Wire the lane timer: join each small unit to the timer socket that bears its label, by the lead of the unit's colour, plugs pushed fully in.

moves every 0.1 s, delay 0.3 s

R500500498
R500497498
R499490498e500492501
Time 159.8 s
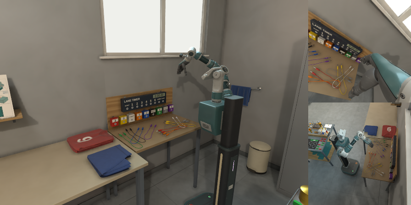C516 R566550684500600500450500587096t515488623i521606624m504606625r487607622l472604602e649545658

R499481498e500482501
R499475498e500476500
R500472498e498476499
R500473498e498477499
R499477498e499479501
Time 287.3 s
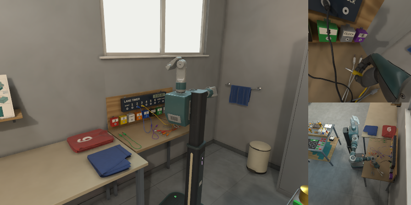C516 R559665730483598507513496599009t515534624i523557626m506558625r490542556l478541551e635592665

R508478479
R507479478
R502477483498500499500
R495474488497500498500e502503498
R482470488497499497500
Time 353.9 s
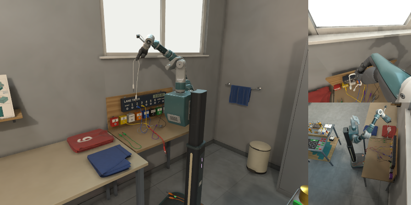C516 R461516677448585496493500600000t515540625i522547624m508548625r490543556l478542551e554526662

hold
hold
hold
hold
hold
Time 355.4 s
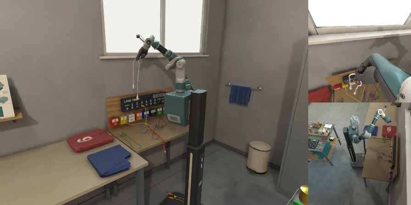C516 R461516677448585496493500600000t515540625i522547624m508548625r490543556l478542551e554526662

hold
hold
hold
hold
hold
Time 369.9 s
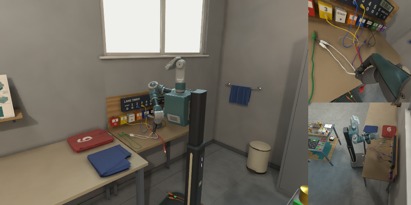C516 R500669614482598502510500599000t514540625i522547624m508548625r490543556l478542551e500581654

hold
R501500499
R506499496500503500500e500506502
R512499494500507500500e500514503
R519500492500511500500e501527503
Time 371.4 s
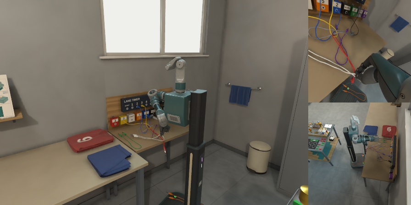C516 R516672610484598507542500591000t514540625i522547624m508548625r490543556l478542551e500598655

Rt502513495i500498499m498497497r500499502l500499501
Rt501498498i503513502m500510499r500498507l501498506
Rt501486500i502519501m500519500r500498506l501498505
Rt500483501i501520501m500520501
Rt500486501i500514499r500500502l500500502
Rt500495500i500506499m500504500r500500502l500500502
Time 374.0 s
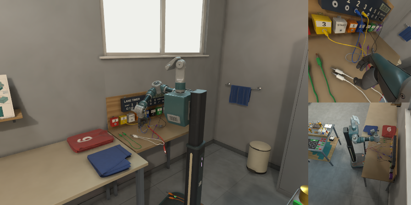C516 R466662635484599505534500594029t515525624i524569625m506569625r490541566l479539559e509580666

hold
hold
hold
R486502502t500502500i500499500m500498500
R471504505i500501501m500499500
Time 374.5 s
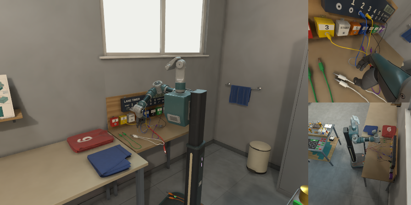C516 R464663639483598505533501594028t515525624i524569625m506569625r490541566l479539559e510580667

R465508506501501500500t500508498i499498500m500496499r500500499l500500499
R468511506t500501500i500497500m500498500r500500501l500499500
R473516505500501500500t500506499i500497499m500497499r500499500l500500499
R477521504t500497501i500499500m500500501r500500501l500500501
R487527502t500503500i500499500m500498500r500500499l500501500
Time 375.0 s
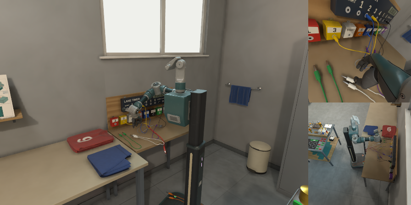C516 R452667641484598506534500594021t515530623i523567625m506565625r490541565l479539559e506584662

R495531500501501501500t501509497i499495499m500495498r500500497l500501498
R500530499t500498500i500500501m500501500r500500501l501500500
R501526499i500501501r500500501l500499501
R501520499500500500500t499492502l500500501e499520497
R501516499l500500501e501521499
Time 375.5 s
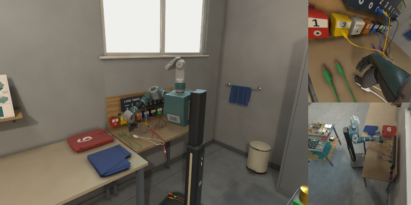C516 R445681643484598506535500594012t516535622i523563625m506562624r490540564l479540558e502594657

R503509498e504514502
R506502497
R510501495
R511501495m500501501
R512501495
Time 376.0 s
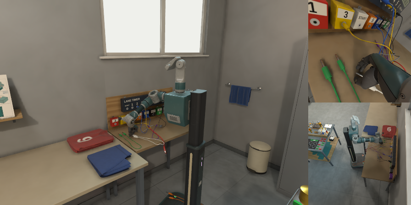C516 R446687643484598506535500594023t515528624i523566626m506565625r490540566l479539560e502600657

R512501495
R512501495m500502502
R512500495m499503502
R511501495
R510501496
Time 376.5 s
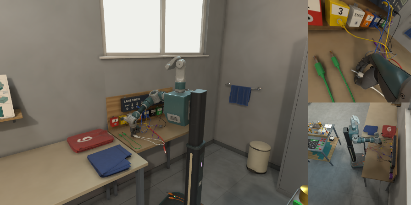C516 R452687641483598506535500594023t515527624i523566626m507564624r490540566l479539560e504600659

R506503497m500503501
R503504498
hold
Rm500504502
Rt500501500
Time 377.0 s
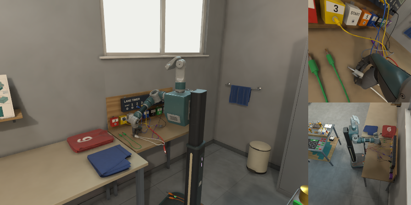C516 R455687640483598507535499594023t515527624i523566626m506565624r490540566l479539560e505600661

Rm500504503
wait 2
R501494498500500500500m500505503
R501485499
R505486502500501500500m500502501
R509494504500502500500m500498498
R508506503m500497498
R503514501500501500500
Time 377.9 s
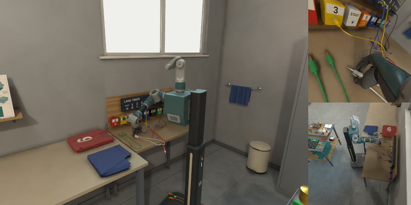C516 R455684640484598507535499594025t515528624i523566626m506569627r490540566l479539560e505597662

R501515499t500499500
R501516500t500498501m500499500
R502516501
Rt499495503
hold
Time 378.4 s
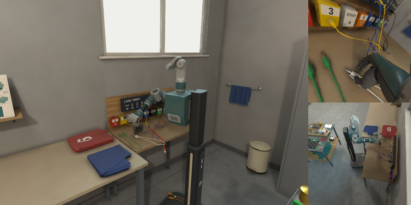C516 R457684640483598506537501593020t516531623i523566626m506567626r490540566l479539560e506598663

R501514500501500499500t499490504
Rt500496501
Rt501496500
Rm500502502
Rt501496500m500502502
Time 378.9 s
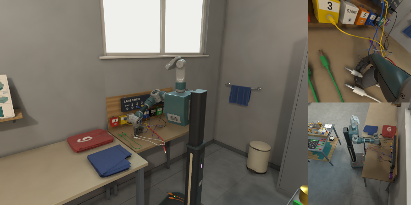C516 R458687642484599506537500593020t514530625i523566626m506564624r490540566l479539560e506600663

Rm500503502
Rt500503500i500496500m500499501
R499502498t500507500i500495500m500496501
R499501500
R500501502t500503500m500499501
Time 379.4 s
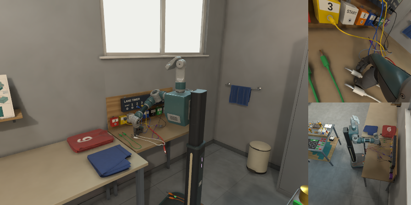C516 R458687641484598507537499593024t515526625i523566626m506565625r490540566l479539560e506600662

R501502505t500509497i500495498m500498499r500500499l500500499
R501502510t500501500i500499500m500500501r500500501
R501502514t500501499r500500501
R502502514t500502499m500502501
R502502511t501508498i500497499m500501500r500500498
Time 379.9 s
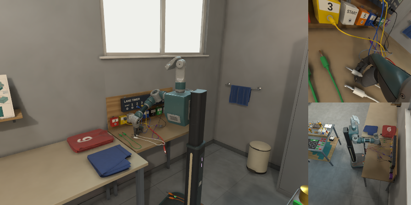C516 R458687643484598507537500593012t515533624i524560625m506560624r490540566l479539559e507599664

R501502506t501512497i499495498m501500500r500500497l501500497
Rt501513496m500499500
Rt501513496i499495498m500498499r500500497
Rr500500497l501501498
Rt500509498i500496499m500498500r500500498l500500498
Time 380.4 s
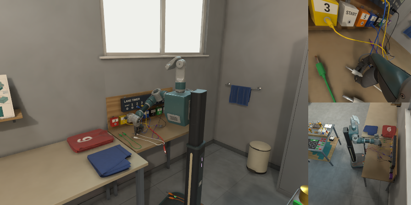C516 R458687648484598506537500593011t515533624i524559625m506559624r490540564l479539558e509599666

Rt500503499i500499500m500499500r500500501l500499500
R500500499t500499500i500501500m500501500l500499501
R501500499500503500500t500498500i499501500
R502500500500506500500t500498500i500502500m500502500
R502501500t500497500i500503500m500503500
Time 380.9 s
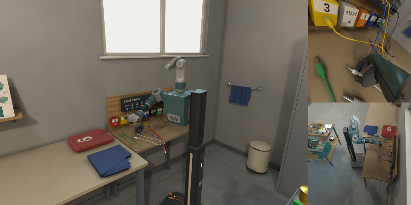C516 R458687648484598507537500593011t515533624i524560625m506559624r490540562l479539555e509599666

R501502499
R500502499t500498500
R500502499m500502501
Rt500497500
Rm500502501
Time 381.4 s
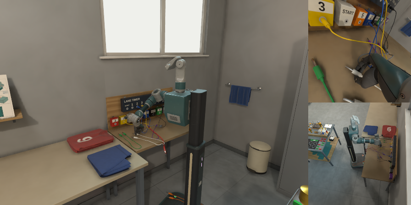C516 R459688648484598507542500591017t516531624i524563625m506562623r490540563l479539556e509599666

Rt500497501
Rm500503501
R500502499501501500500t500498501i500497500m500503503r500500503l500500503
R501501499502502499500t500502501i500495500m500500502
R501501499503503499500m500499502
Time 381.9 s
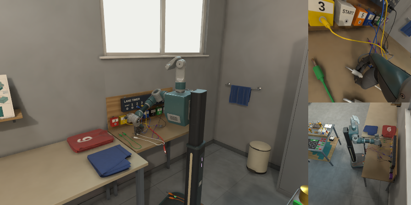C516 R459688649484598507542500591017t515531623i524564625m506562623r490540563l479539556e509599666

R501502499503503499500t500504501i500495500m500498502
R501503499502503499500t500505500i500495500m500497501
Rt500507500i500494500m500496501
Rt500502499i500500499m500495500
Rt500504499i499498499m500499500
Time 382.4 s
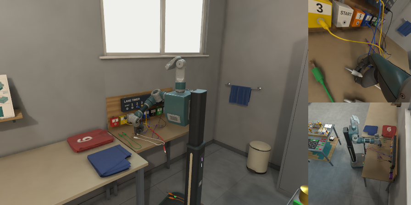C516 R459687649486598512546496589013t515531625i524558626m506560625r490540566l479539559e508600664

R500505499t501512496i499494498m500497498r500500499
Rt502520494i498490497m500495497r500500497l501501498
Rt502525492i498488496m500491496
Rt502523492r500500497l501501497
R501504499501500499500m499491496r500500497
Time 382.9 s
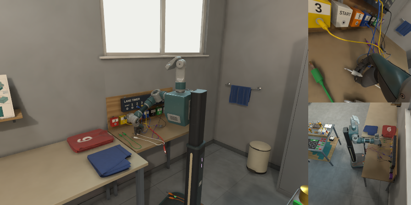C516 R459687649486598512546496588010t515533625i524557626m506558625r490540564l479539558e508600664

Rr500500497l500500498
Rr500500497l500500498
R501503499
R502499497i497488495r500500497l500501498
R504493494
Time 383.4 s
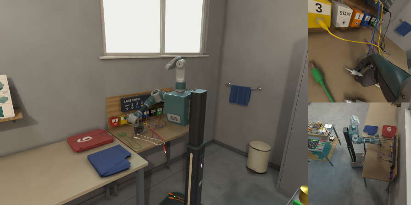C516 R459687649486598512547495588009t515533625i525557626m506558625r490540560l479540555e507600664

R506483491
R507475490t503522492r499501498l500501498
R506472493500502501500
R504471496501504502500
R504464498501506503500r500502499
R508458500501507503500
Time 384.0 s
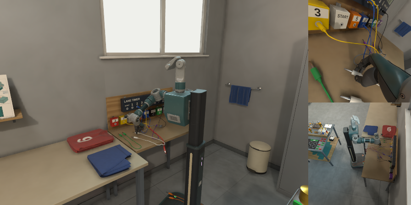C516 R461680646487598512547495588009t514533625i525556626m506558625r490541557l478541552e508595665

R511455507501508503500
R511458515502508503500e513463509
R506471528502508503500e513456505
R500484538502507502500e514469506
R493499543501507502500e513491509
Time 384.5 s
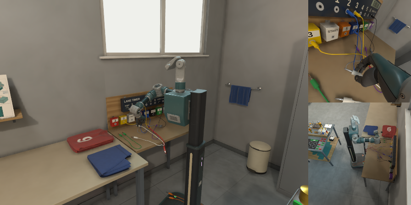C516 R465660647483597515557497582009t514533625i525556626m506558625r490542556l478542551e513582670

R489509544501508503500
R486517541502508503500
R484522537502508503500
R483526534502507503500t504522492e496528501
R485529530502507503500
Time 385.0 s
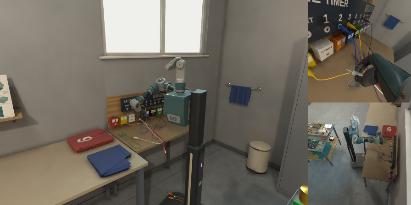C516 R463657668480596520568499573009t514533625i525556626m506558625r490542556l478542551e518576674

R488528522502506503500
R492524513502505502500
R496514505502503501500
R499504500501501501500
hold
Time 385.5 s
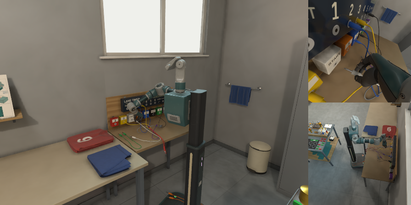C516 R455671685479594525576500564009t515533625i525556626m506558625r490542556l478542551e515589672

R500499499
hold
hold
hold
hold
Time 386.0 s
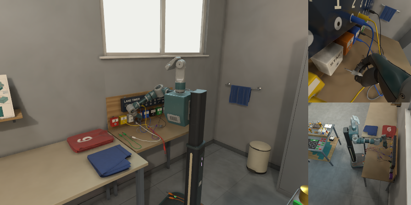C516 R454673686478594527578500563009t515533625i525556626m506558625r490542556l478542551e514590672

hold
hold
hold
hold
hold
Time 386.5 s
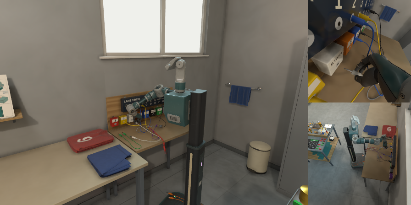C516 R454673685478594527578500563009t515533625i525556626m506558625r490542556l478542551e514590672

hold
hold
hold
hold
hold
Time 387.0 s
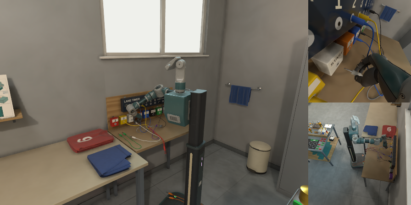C516 R454673685478594527578500563009t515533625i525556626m506558625r490542556l478542551e514590672

hold
hold
hold
hold
hold
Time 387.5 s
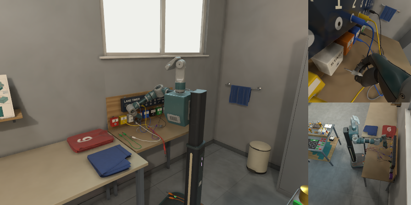C516 R454673685478594527578500563009t515533625i525556626m506558625r490542556l478542551e514590672

hold
hold
hold
hold
hold
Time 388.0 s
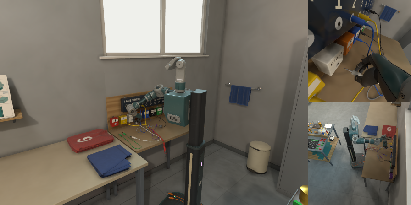C516 R454673685478594527578500563009t515533625i525556626m506558625r490542556l478542551e514590672

hold
R497499503501502501500
R493499508501505502500
R491499509502506503500
R492499507502505503500
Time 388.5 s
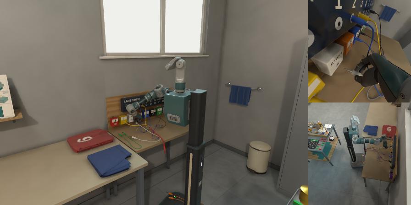C516 R454673686478594527578500563009t515533625i525556626m506558625r490542556l478542551e514590672

R495499505501503502500
R497499504
R497499503
R497499502
R498499501
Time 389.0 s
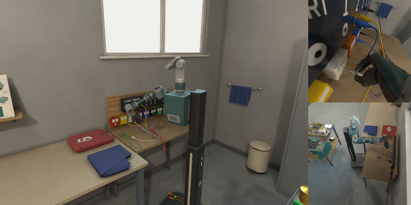C516 R450673690477592530583502556009t515533625i525556626m506558625r490542556l478542551e512592670

hold
hold
hold
R500496500
R500493501
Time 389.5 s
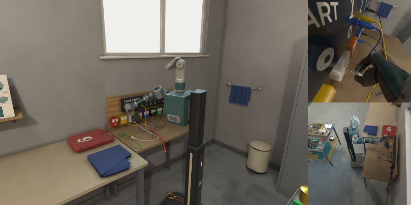C516 R449672691477592530582502557009t515533625i525556626m506558625r490542556l478542551e512592669

R499493502501500501500
R498495502502500501500
R497497502503500502500
R496497502
R496498503502500501500
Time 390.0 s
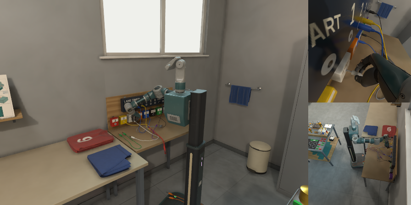C516 R448671692476592531582502557008t514534625i524555625m506558625r490542556l478542551e512591669

R497499504
hold
hold
hold
hold
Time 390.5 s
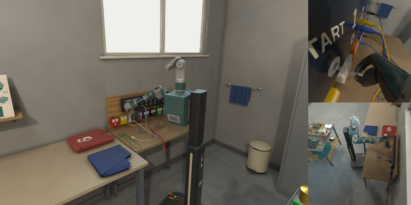C516 R447670694475591533582502557008t514534625i524555625m506558625r490542556l478542551e511592669

R500500499t503517494i498493497m500493497
R500501498t501506498i499498499m500498499
R500501497500501500500t500499500i500501500m500501500
R501502496501502500500t500499500i500501500m500501500
R503502493502505501500t500498500i500502500m500502500
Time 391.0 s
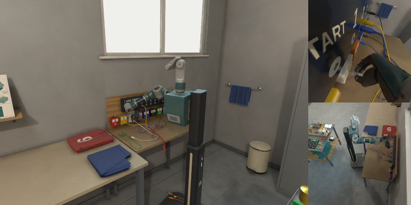C516 R447670694475591533582502557009t513533625i524555625m506559625r490542556l478542551e511592669

R506502490503508502500t500498500i500502500m500502500
R507502488504511502500t500496500i500506500m500505500r500499501l500499501
R507501488505513502500t501498500i500507500m500504500r500497503l500499504
R505500490505512502500i500505500m500502500r500498506l500499503
R504499493504510502500t501501500i499502500l501499506
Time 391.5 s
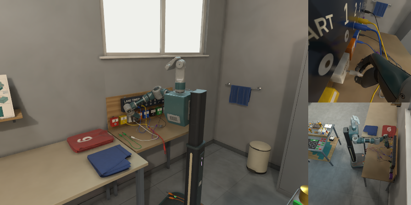C516 R449671691477589539588502547016t514530625i524559625m506562625r490542556l478541551e510593667

R503500496503506501500l501499504
Rr500500502l501499504
Rr500500502l500500502
Rr500500502
Rt500504500i500498500m500498500r500500503l500500501
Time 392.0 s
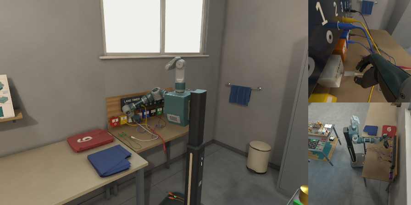C516 R451672689481586548594502534020t515529625i523564625m506564625r490540562l479539558e507595665

R501498498t500506500i500496500m500495500
R501498498499500501500t500506500i500496500
Rt500506500i500495500m500495500
R500499499t500506500i500495500m500495500
Rt500506499i500495500m500495500
Rt500501499i500495500m500495500
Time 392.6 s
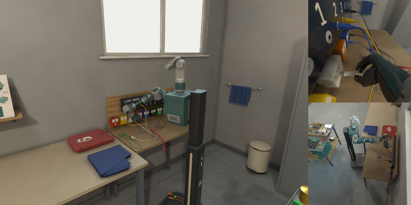C516 R451671688480586547594503534010t515535625i523560625m506560625r490540566l479539560e508595665

Ri500495500m500494500
R500499500i500495500m500494500
R499499502i500494500m500494500
R497499503i500498500m500495499
R495500503t503515496i498493497m499492496r500500499l500500499
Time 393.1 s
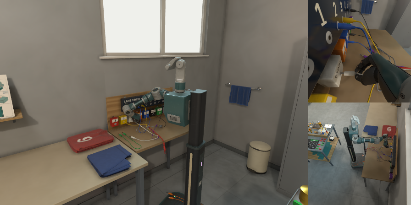C516 R451671688480586547594503534003t514536625i524553626m507554626r490540566l479539560e508595665

R493500505t503511497i498495498m499494496r500500497l500500498
R492499507t503510498i499496498m499495497
R491499509r500501498l501500498
R490500510
R489500511501499501500i499495498
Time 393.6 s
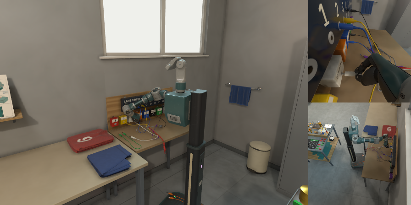C516 R450671689481586547594502534000t512537624i523551626m506551626r490540564l478539558e507596664

R490501510
R492500506
R492500506
hold
hold
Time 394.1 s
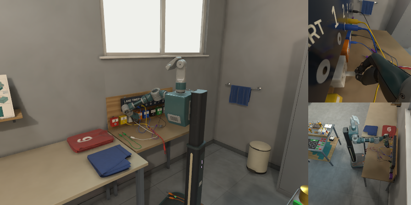C516 R448671692481586547594502534000t512538625i523551626m506552626r490541563l479539557e506597662

R497500502t504507498i500497499m500496498
R501499498t503499499i501504500m500504499r500500501l500500501
R501499498t503491500i501513501m500513499r500500502l500500502
R500498498t502488500i500515500m500515499
R501497498t501488501i501515499m500514499r500500502l500500502
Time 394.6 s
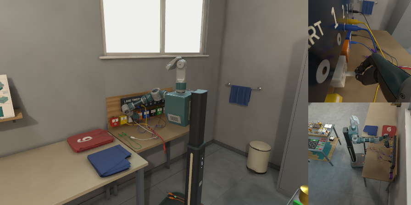C516 R448671691481586547594502535000t513537624i524551626m507553626r490541563l479539557e506596663

R502495497t500494500i500510498m500507500
R503492495i500504499m500502500
R503489493m500499500
R504486491
R504484489
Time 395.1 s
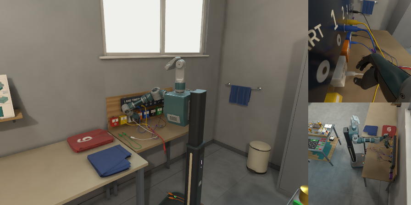C516 R448669691480586547594503535029t515525624i524569625m506569625r490541566l479539560e507594664

R507483486498497499500
R511482483495493497500
R515478475493489496500
R516474467493486496500
R515474460493485496500e510475506
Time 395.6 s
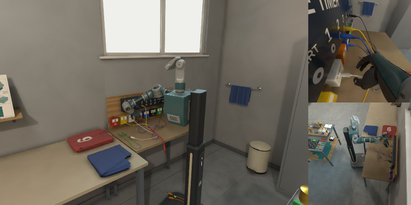C516 R452661685479588543592502539028t515525624i524569625m506568625r490541566l479539560e510587668

R512477458493486495500e503470497
R508483455493486495500e497475492
R504488453494486494500
R502495452494485494500
R499501452494485494500
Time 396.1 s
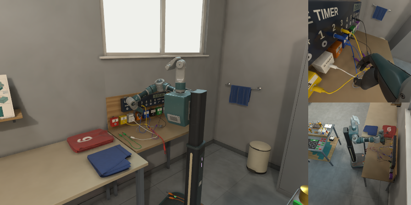C516 R459650665477594526579502561028t515525624i524569625m506568625r490541566l479539560e515573670

R497508453494485494500
R497515454495486493500
R497522456495486493500
R498526460495486493500
R499525469496488494500
